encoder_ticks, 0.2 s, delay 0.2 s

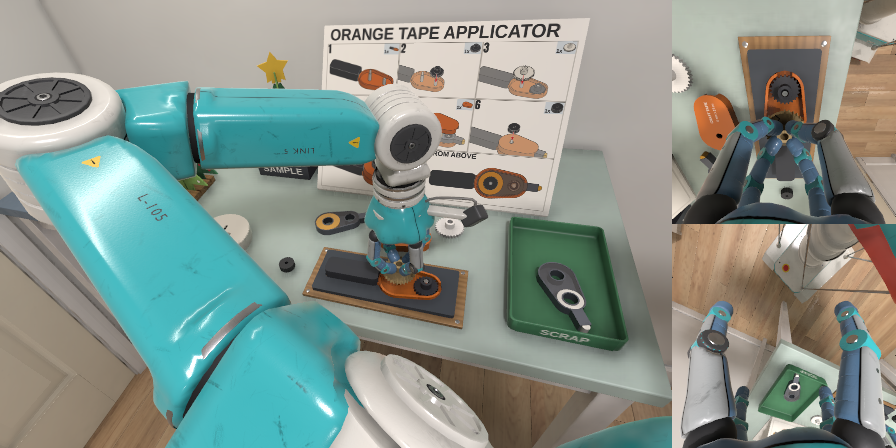R joints 108 21 -68 107 106 -90 19, 286 43 152, 0 0 -100, 0 100 0, 126, tips 0 -73 123, 72 0 123, 0 72 123, -72 0 123. L joints 41 104 -42 131 -82 77 -77, 321 415 56, 0 0 -100, -48 -88 0, 10, tips 0 12 123, 11 0 122, 0 -12 122, -13 0 122. Torso joints 353. Camera 17 249 465, 55 49 -68, 57 -81 -12
3282,2291,1269,3266,3254,1023,2265,126,0,-73,123,72,0,123,0,72,123,-72,0,123,2518,3236,1574,3535,1118,2920,1175,10,0,12,123,11,0,122,0,-12,122,-13,0,122,353

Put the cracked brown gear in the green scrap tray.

3282,2292,1269,3267,3254,1023,2266,126,0,-73,123,72,0,123,0,72,123,-72,0,123,2645,3053,1558,3471,1080,3069,1270,0,0,5,119,2,0,118,0,-2,117,-5,0,118,352
